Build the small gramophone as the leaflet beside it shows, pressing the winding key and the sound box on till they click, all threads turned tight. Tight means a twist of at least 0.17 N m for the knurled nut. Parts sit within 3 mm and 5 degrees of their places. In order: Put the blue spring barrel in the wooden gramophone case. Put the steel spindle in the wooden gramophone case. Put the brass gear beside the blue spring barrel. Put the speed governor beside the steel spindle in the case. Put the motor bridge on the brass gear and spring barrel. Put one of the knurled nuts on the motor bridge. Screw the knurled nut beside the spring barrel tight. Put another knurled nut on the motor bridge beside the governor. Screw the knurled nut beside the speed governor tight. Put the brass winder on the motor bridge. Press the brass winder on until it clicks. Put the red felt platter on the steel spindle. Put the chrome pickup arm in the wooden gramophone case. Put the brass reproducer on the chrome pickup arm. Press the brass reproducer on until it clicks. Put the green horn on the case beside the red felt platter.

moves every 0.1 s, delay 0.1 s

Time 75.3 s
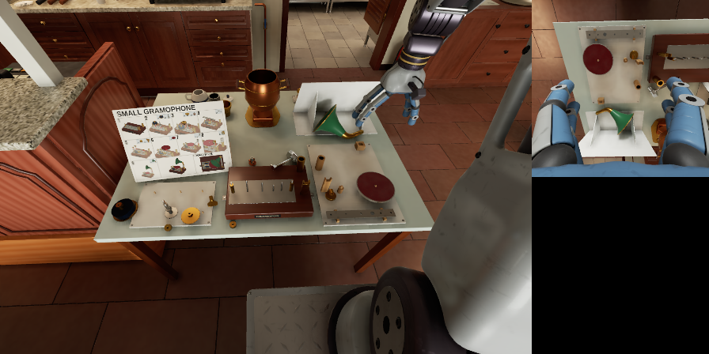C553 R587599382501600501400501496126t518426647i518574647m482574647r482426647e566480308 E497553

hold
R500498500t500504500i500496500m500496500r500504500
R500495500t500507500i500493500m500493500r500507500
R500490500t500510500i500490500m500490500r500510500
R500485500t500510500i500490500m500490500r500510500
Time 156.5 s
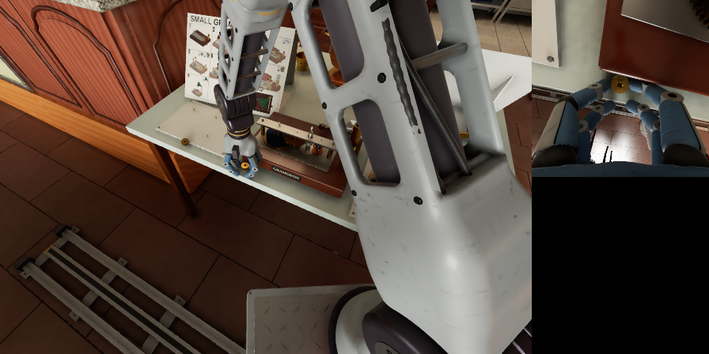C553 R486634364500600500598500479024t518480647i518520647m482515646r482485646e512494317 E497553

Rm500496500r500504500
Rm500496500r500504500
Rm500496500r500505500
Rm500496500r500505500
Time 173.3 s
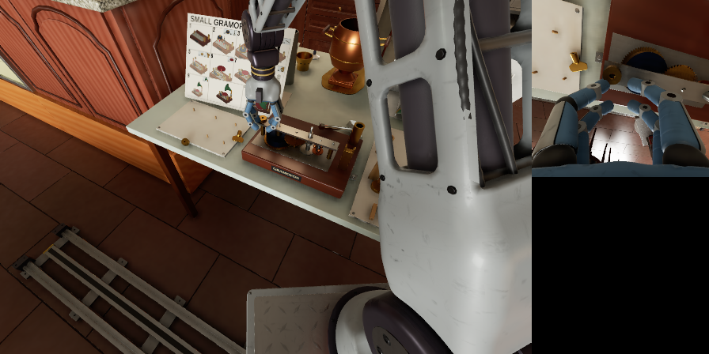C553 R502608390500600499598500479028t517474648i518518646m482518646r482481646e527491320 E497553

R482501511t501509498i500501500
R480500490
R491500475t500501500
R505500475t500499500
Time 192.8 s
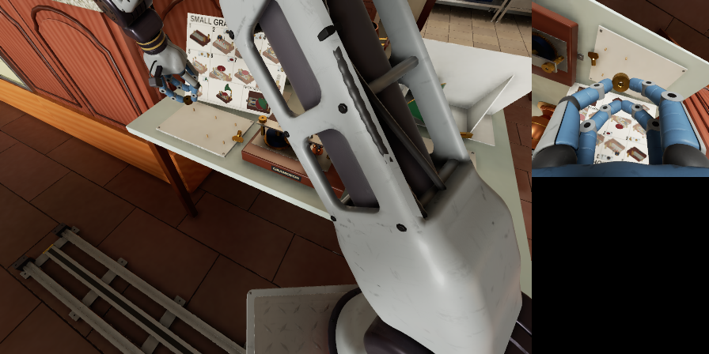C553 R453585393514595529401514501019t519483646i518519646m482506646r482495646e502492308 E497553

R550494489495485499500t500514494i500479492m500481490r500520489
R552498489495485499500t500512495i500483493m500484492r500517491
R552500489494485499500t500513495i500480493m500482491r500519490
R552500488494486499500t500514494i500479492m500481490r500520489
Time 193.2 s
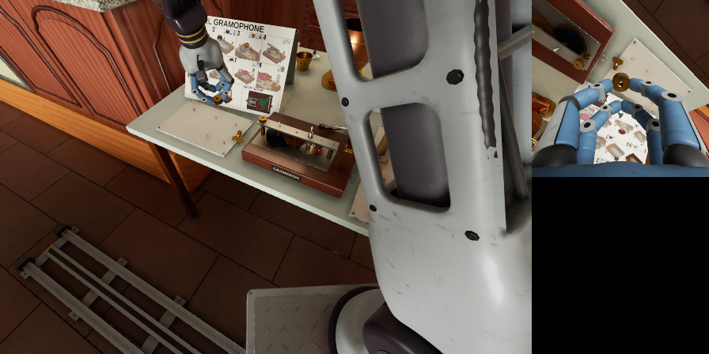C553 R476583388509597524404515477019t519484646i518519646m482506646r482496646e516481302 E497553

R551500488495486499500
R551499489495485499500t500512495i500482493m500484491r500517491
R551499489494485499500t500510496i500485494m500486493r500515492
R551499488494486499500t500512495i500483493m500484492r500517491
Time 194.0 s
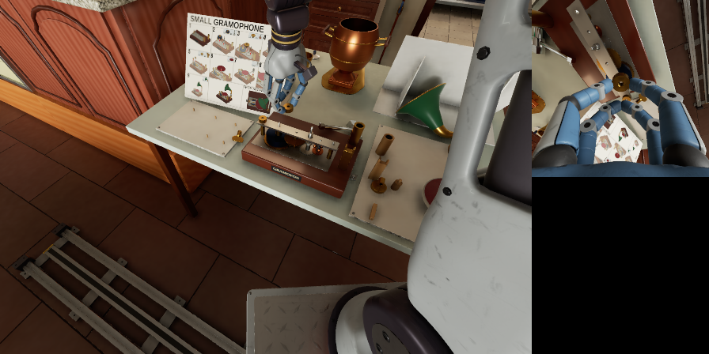C553 R518583378503599512422510439019t519484646i518518646m482506646r482496646e537472294 E497553

R548508489494484499500
R544517490495484499500
R539526492496484500500
R530534493496486501500
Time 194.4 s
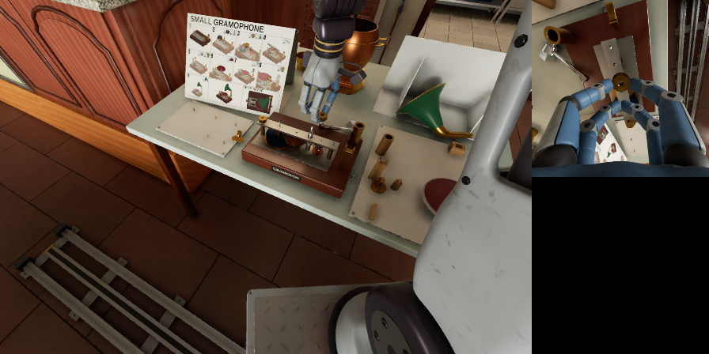C553 R538589373502600505439505421019t519484646i518518646m482506646r482496646e544471293 E497553

R521536495496488501500t500512495i500483493m500484492r500517491
R513528497498491500500t500510496i500485494m500486493r500515492
R508517498499494500500t500509497i500487496m500488495r500513494
R503507499t500510496i500485494m500486493r500515492
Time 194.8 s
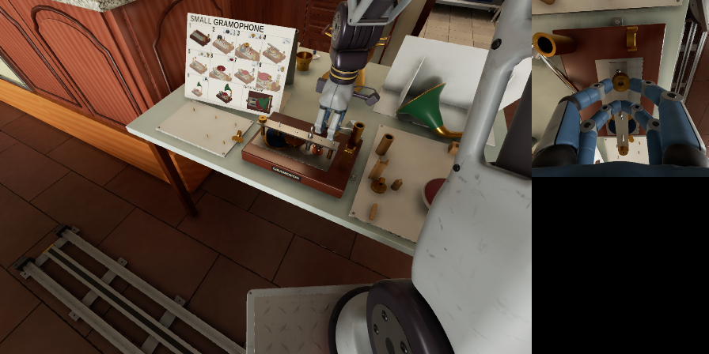C553 R546602371500600501452501412019t519484646i518519646m482506646r482496646e548475301 E497553

R501502500t500506498i500491497m500492496r500508496
hold
hold
R500500500
R501502501501500501500
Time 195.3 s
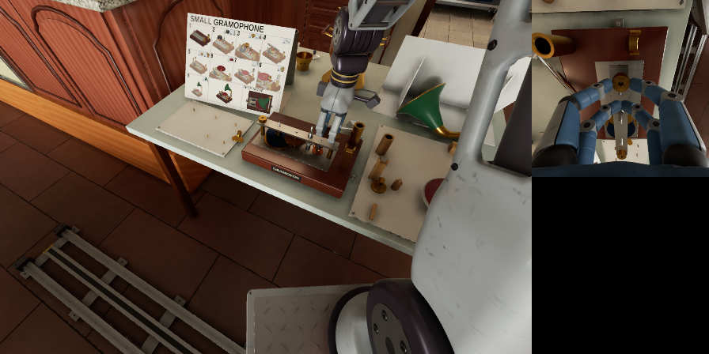C553 R547603371500600500453500412020t519483646i518519646m482507646r482495646e548476303 E497553

R501503501501500502500
R502504500501500503500
R502505500502500504500
R502506500502500504500
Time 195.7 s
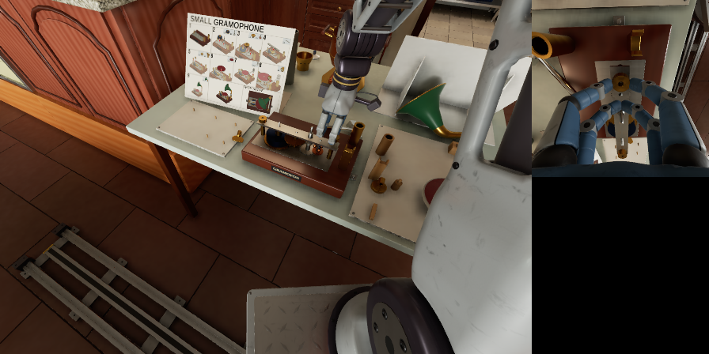C553 R547605371496600503454500411020t519483646i518519646m482507646r482495646e550476303 E497553

R501506500
R501505500
R500505500
R500506500
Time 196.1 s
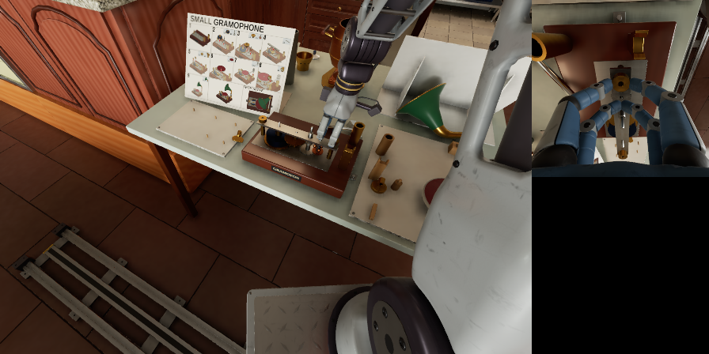C553 R548607371494600503453500411020t519483646i518519646m482507646r482495646e550476304 E497553

R500506500
R500505500
R500500500t500508497i500487496m500488495r500512494
hold
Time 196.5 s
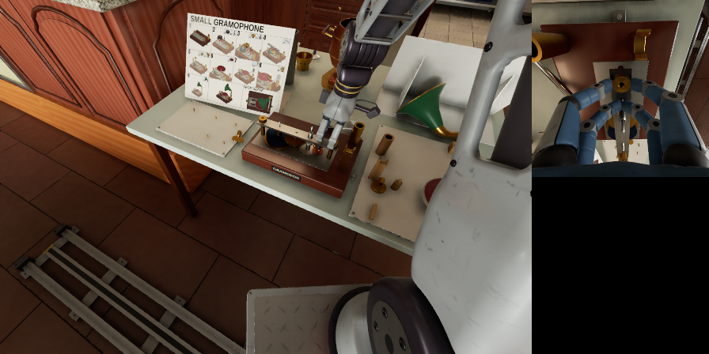C553 R548609372494600503453500411020t519484646i518519646m482507646r482495646e550477305 E497553

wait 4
Rt500505498i500492498m500493497r500507497
Rt500501500i500499500m500499500r500501500
Rt500499500i500501500m500501500r500499500
hold
Rt500499500i500501500m500501500r500499500
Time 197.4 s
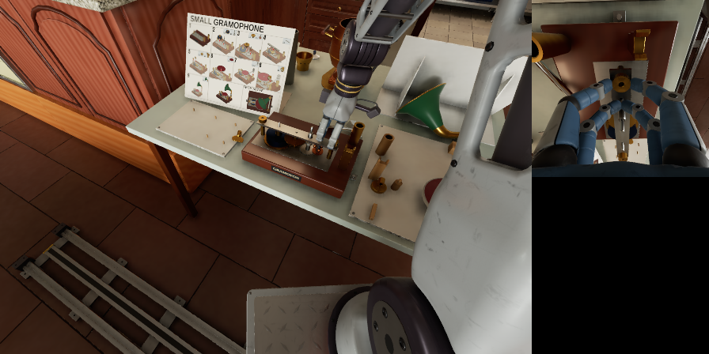C553 R548608372494600503453500411023t518482646i518521647m482508646r482494646e550477305 E497553

Rt500499500
Rt500497500i500502500m500502500r500498500
Rt500498500
Rt500499500
Rm500505500r500495500
Rt500501500i500499500m500508500r500492500
R500500500499500498500t500502500i500498500r500491500
R500500499498500496500i500497500r500493500
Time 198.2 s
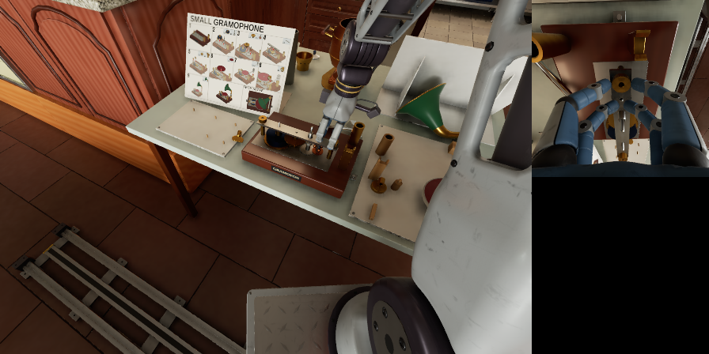C553 R548608371494600503454500411026t518480646i518523647m482515646r482487646e550477305 E497553

R500501499498500496500i500497500
R502501498498500497500i500497500
R507500495
R510500496
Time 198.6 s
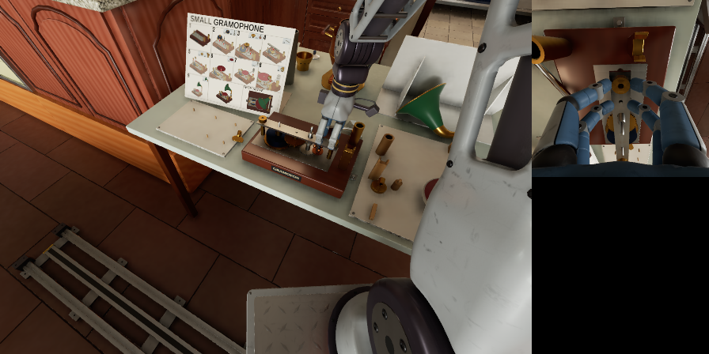C553 R549609371500600500454500411023t518481646i518520647m482518646r482482646e550477305 E497553

R511500503
R505500510
R488500515
R475500511
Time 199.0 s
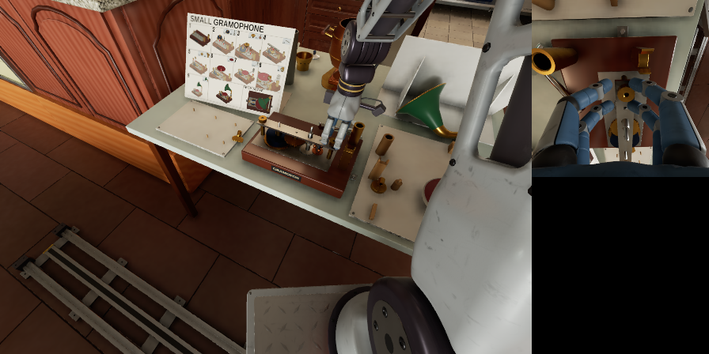C553 R552608372499600500454500411024t518482646i518522648m482518646r482482646e551478306 E497553

R476500497i500490497
R490500482i500489497
R511500479i500497499
R524501487
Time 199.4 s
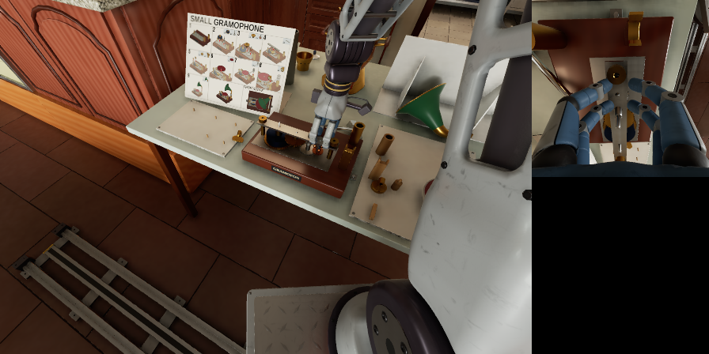C553 R545608370500600501454501411024t518478647i518517646m482518646r482482646e548476304 E497553

R523501502t501508498i500502501
R509501517t501508498
R489501521t500502499
R476500512t500499500
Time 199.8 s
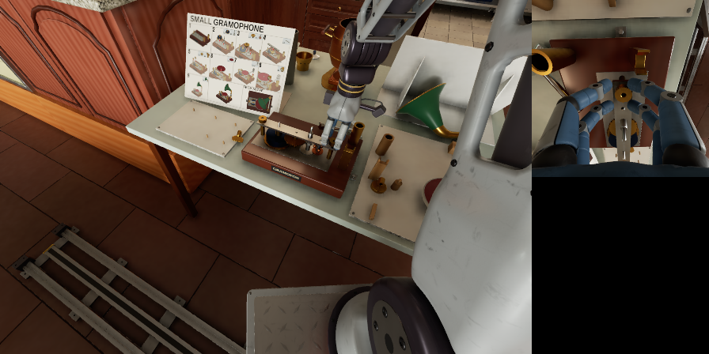C553 R551609372499600500454499411024t519483646i518523648m482518646r482482646e550478307 E497553

R477500497i500491498
R491499482i500490497
R511499479i500497499
R524500487t500502500
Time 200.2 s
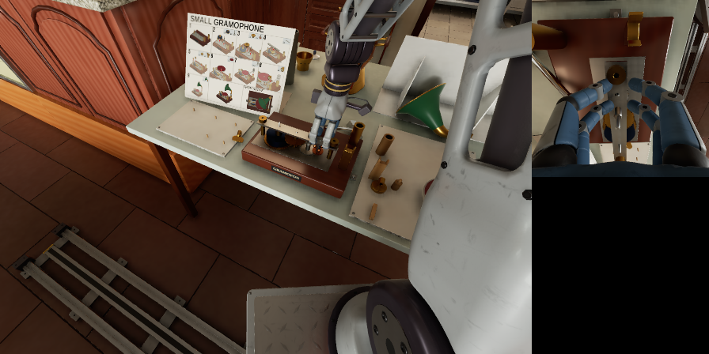C553 R544608371500600500454500411023t518480647i518518646m482518646r482482646e547477306 E497553

R523502502t501509498
R509501518t501509498
R489501521t500502499
R476499512t500499500i500499500
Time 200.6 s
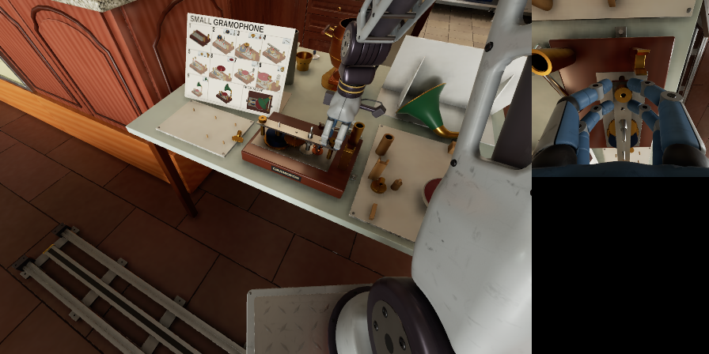C553 R551609372499600500454499411024t518483646i518523647m482518646r482482646e550478307 E497553

R477500497i500491498
R491500482i500491498
R511500479i500497499
R524500487
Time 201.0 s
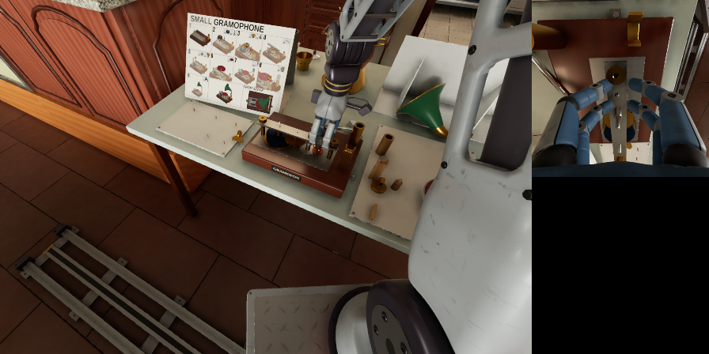C553 R544609371500600500454500411023t518480647i518518646m482518646r482482646e547477306 E497553

R523501503t501508498i500501500
R509501518t501509498
R489501521t500502500i500501501
R477499512
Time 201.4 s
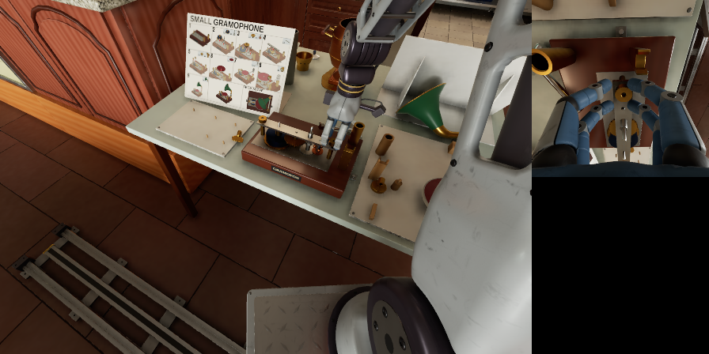C553 R552609371499600500454500411022t518482646i518520646m482518646r482482646e551478306 E497553

R477500497i500491498
R490499482t500499500i500490497
R511499479i500497499
R524500487
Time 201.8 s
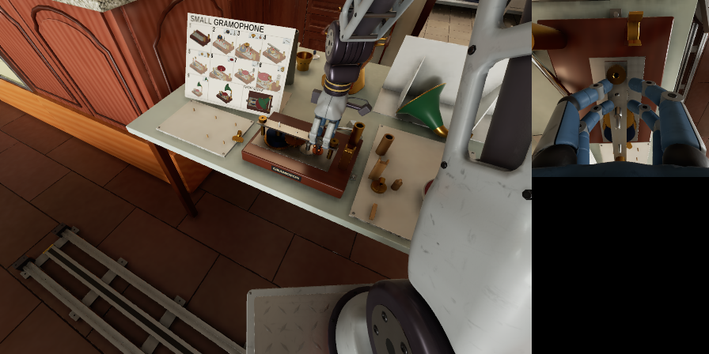C553 R544608371500600500454500411022t518480647i518518646m482518646r482482646e547477306 E497553

R523501502t502508498
R509501518t501508498
R490501521t500502499i500501500
R479500516t499500500
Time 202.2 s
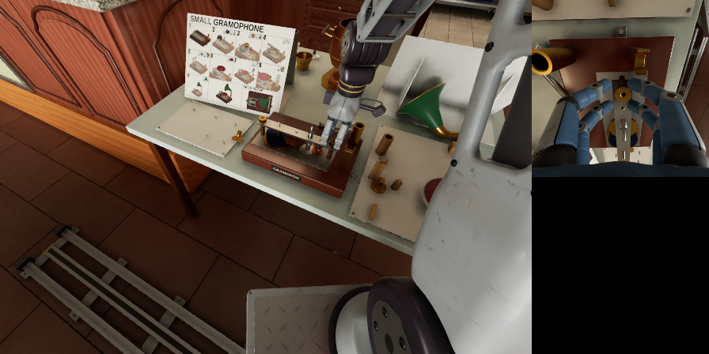C553 R551609372499600499454499411025t519482646i518523647m482518646r482482646e550478307 E497553

R484500511i500491498
Rt500499501i500488498
Ri500491498
R500500501i500492498
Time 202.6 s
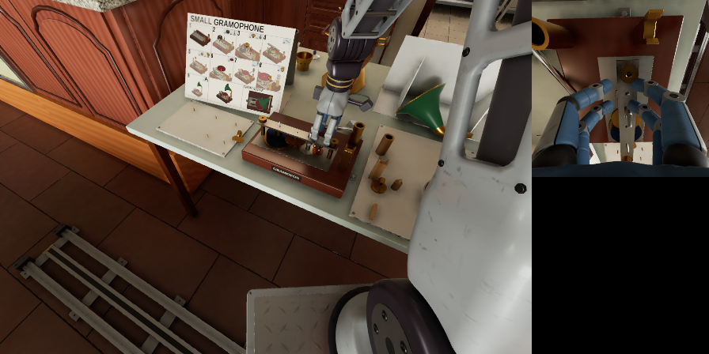C553 R546609375500600500453500411024t518482646i518522647m482518646r482482646e548479309 E497553

R498500497i500492498
R493500486i500492498
R496499478
R511499478i500499500
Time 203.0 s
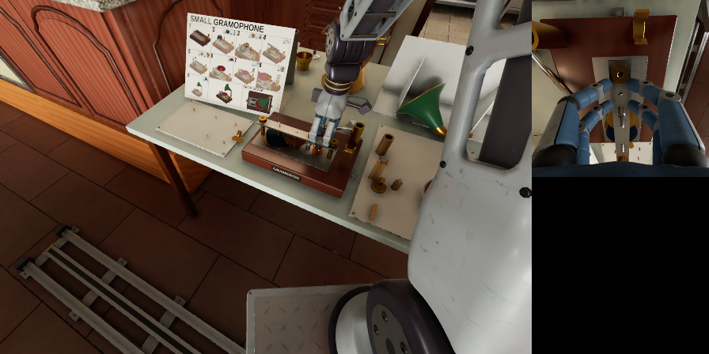C553 R544608371500600501454500411019t518479647i518514645m482518646r482482646e547477305 E497553

R524501487i500504501
R524502503t501509497
R510501518t501509497i500504501
R489500521t500502499
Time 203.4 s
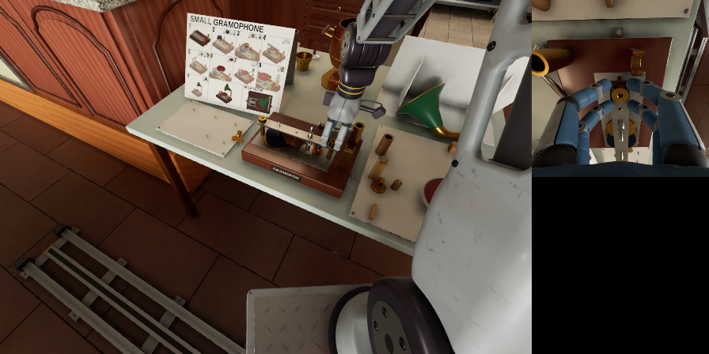C553 R552609371499600500454500411021t518482646i518519647m482518646r482482646e551478306 E497553

R476499512
R476500497i500491498
R490500482t500499501i500490498
R511500479i500497499
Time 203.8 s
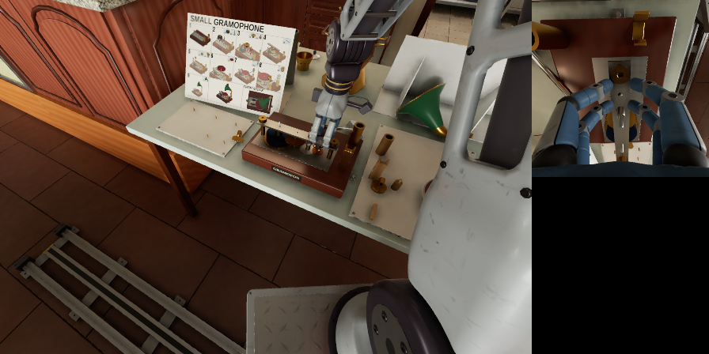C553 R544608371500600500454500411023t518480647i518518647m482518646r482482646e547477306 E497553

R524501487
R523502502t502508498i500501500
R509501518t501508497
R490500521t500502499
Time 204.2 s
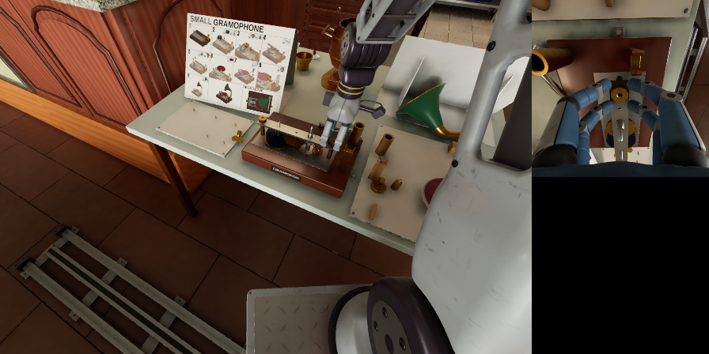C553 R552609370499600500454500411021t519481647i518518646m482518646r482482646e550477305 E497553

R477499512
R476500497t500499501i500491498
R490500482i500490498
R511499479i500497499
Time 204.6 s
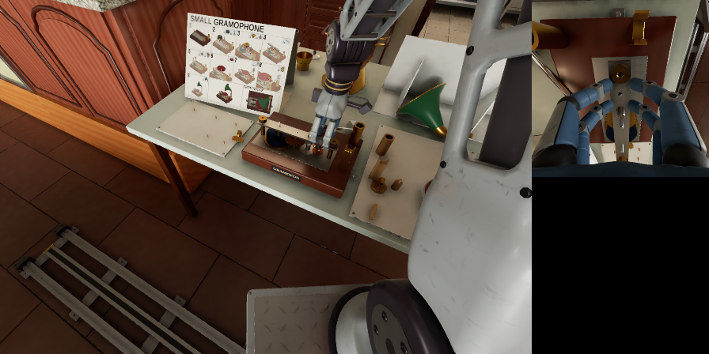C553 R544608371500600500454500411023t518480647i518519646m482518646r482482646e547477306 E497553

R524500487
R524502502t501508498i500501500
R510501518t500508497
R489500521t500502499
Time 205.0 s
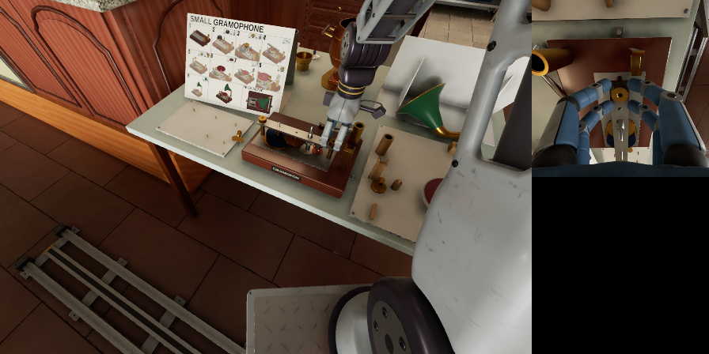C553 R552609370499600500454500411021t519481647i518518646m482518646r482482646e550477305 E497553

R476499512i500499500
R476500497t500499500i500491498
R490500482t500499500i500490498
R511500479i500497499
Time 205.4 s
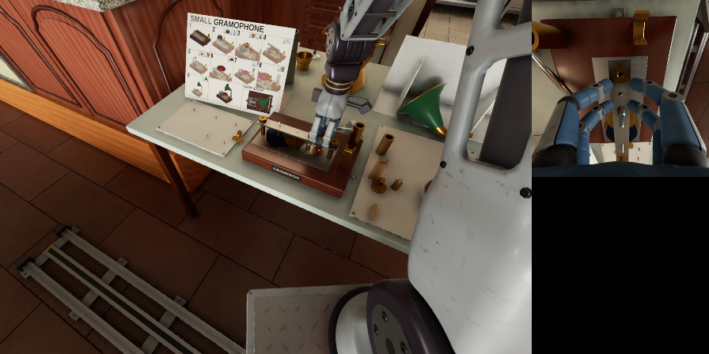C553 R544608372500600500454500411022t518482646i518520647m482518646r482482646e547478307 E497553

R524500487t500501500
R524501502t501508498i500501500
R510501517t501508498
R489501521t500502500
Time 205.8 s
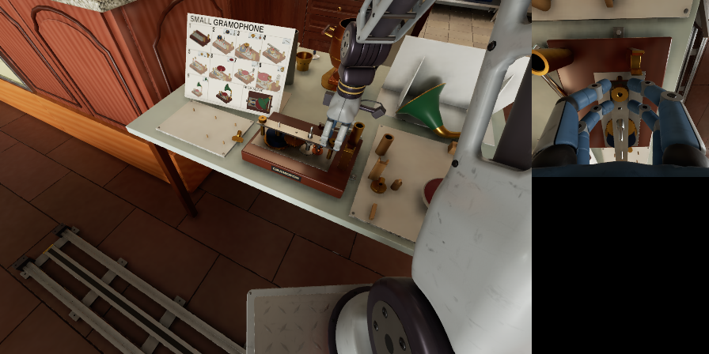C553 R552608370499600500454500411021t518481646i518518646m482518646r482482646e550477305 E497553

R476500513i500499500
R477500497i500491498
R491499482i500490498
R511499479i500497499
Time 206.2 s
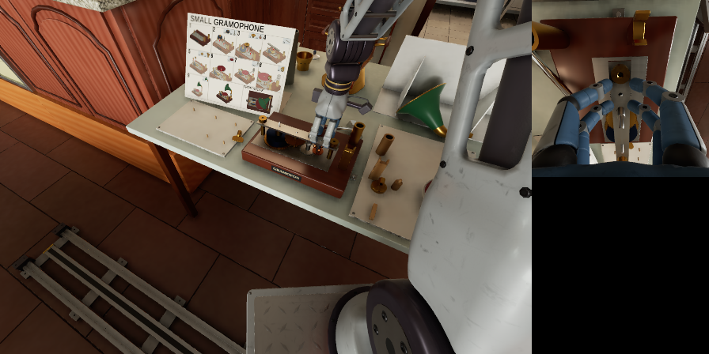C553 R544608371500600500454500411022t518480647i518518646m482518646r482482646e547477306 E497553

R523501487i500500501
R523501502
R510501517t501508497
R490501521t501502499
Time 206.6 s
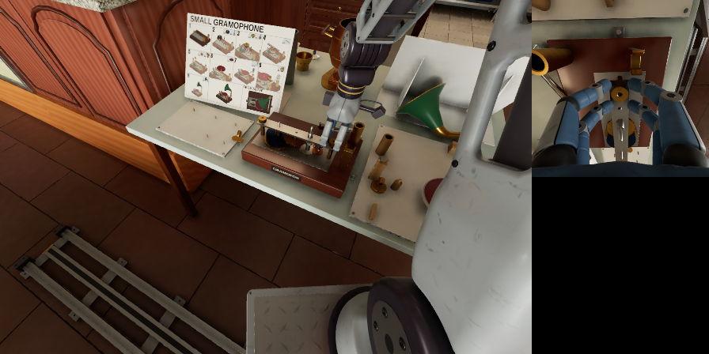C553 R552609371499600500454500411022t518482646i518520647m482518646r482482646e551478306 E497553

R476500512i500499499
R476500497t500499501i500491497
R490499482i500490497
R511499479i500497499
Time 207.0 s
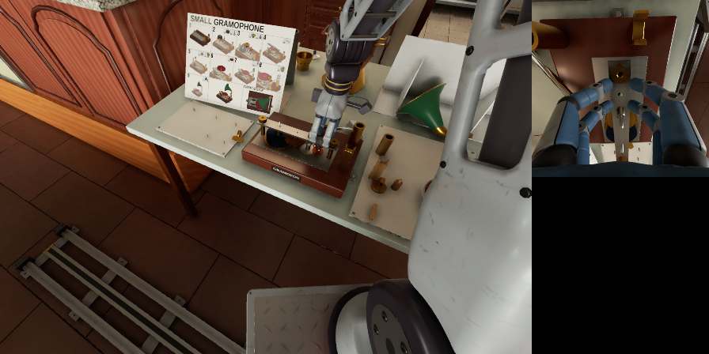C553 R544608371500600500454500411023t518480647i518518646m482518646r482482646e547477306 E497553

R522500483
R516502488
R505501495t501510497
Ri500501500
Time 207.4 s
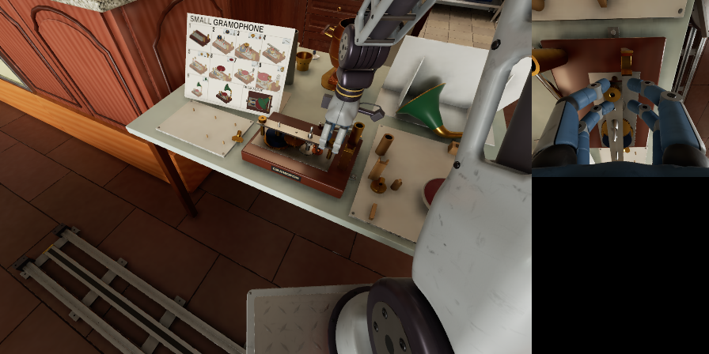C553 R550609366499600500454500411021t519480647i518517646m482518646r482482646e550476303 E497553

Rt500505498
R502500504
R507500515
R505500522
